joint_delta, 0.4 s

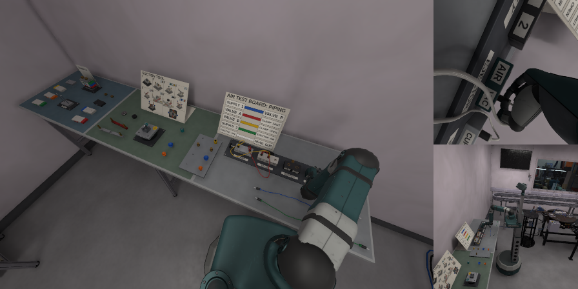R joints 25 81 99 -73 -77, 589 -280 915, 41 -84 -36, 90 44 -1, 1, tips 17 36 106, 18 57 109, 7 45 62. Torso joints 858. Base. Head 18 55. Camera 9 195 1799, 55 18 -82, 31 -95 0

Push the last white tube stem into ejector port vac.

R500499501501500504t501494501i499508499m500498507 B500500500
